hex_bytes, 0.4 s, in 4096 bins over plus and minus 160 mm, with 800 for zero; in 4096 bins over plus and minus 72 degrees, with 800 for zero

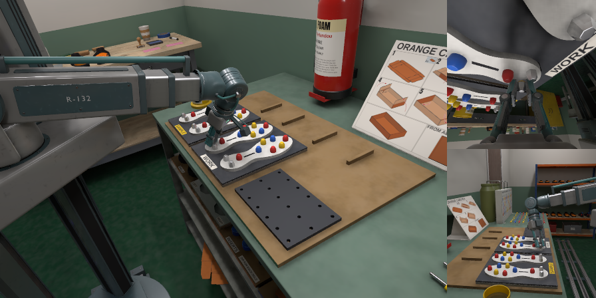R -98 470 797, -39 88 27, -56 1 -83, 17. Base. Camera 525, -7 54 84, 99 12 0

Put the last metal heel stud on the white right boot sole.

8038018037FE807802A99800800800
